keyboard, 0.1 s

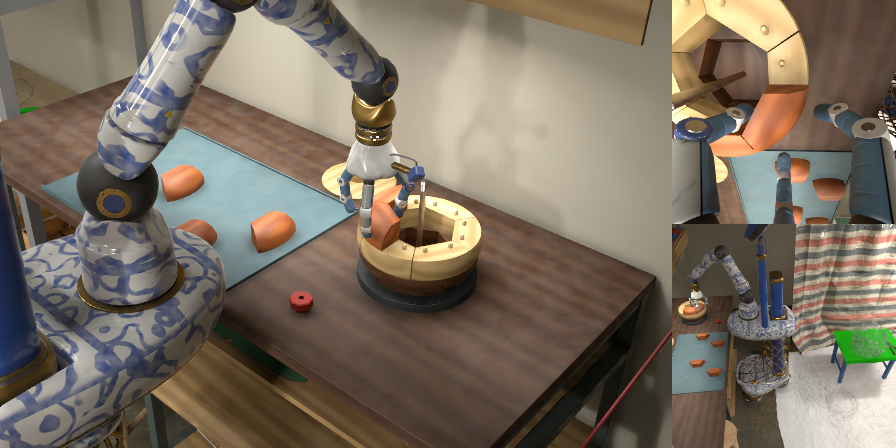R 71 768 1218, 2 100 1, -95 2 -31, 78, tips 0 -47 147, 40 23 146, -40 24 146. Base. Camera 918, 1 54 84, 100 -1 0

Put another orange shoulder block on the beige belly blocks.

> a13 r6 w6 e1
